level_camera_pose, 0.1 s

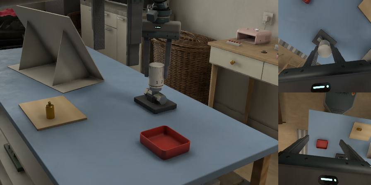R -46 184 694, 0 100 0, -55 0 83, 128. L 64 343 1037, -1 100 0, -99 -1 17, 49. Camera 457, 1 37 93, 100 -3 0
R488546424500600500445500583128 L516586509499600500401499517049

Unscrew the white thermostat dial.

R488546423500600500445500583128 L516586509499600500401499515039
